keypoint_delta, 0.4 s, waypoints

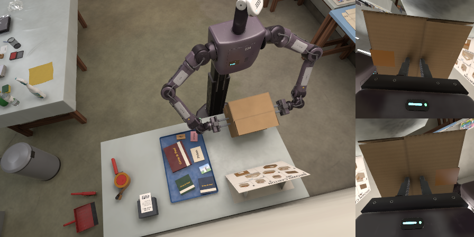R 228 1319 623, 98 0 22, -21 -30 93, 28. L 531 1319 694, -97 0 -23, 22 30 -93, 27. Base. Camera 1492, -9 89 45, 99 10 0

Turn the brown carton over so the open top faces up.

R482499500500474498500528499 L476499495500473500500525501 B500500500
